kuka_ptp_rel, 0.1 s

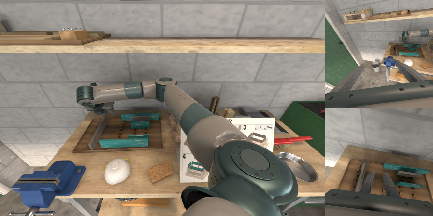R joints 85 36 -86 94 -130 99 100, 753 -305 1030, 42 -43 -80, -71 -71 1, 34. L joints 115 85 -35 140 120 -92 -136, 332 329 1396, 76 -34 -55, -42 -91 -2, 128. Torso joints 748. Base. Head -49 35. Camera 113 -65 1490, 54 -62 -57, -75 -66 0

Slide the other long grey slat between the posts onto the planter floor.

R: PTP_REL {A1 -0.56, A2 -2.58, A3 -0.27, A4 -4.16, A5 -0.80, A6 -1.39, A7 -0.58}
L: PTP_REL {A1 0.04, A2 -0.04, A3 0.02, A4 0.01, A5 0.02, A6 -0.03, A7 0.05}
